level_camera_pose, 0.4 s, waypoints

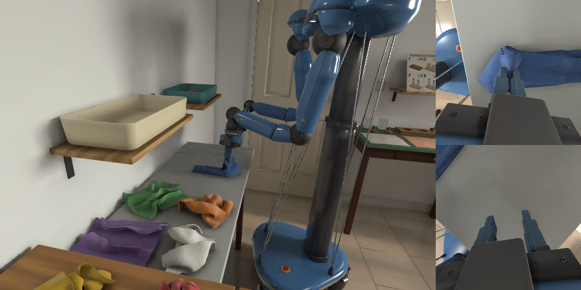R 98 488 1409, -45 83 -34, -60 0 80, 44. L 61 498 1124, -9 98 -19, -90 0 43, 7. Base. Camera 577, 1 35 94, 100 -2 0
R525622602455583466440500580044 L515625531491598481410500543007 B500500500

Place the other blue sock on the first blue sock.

L510628533494598481405500530004
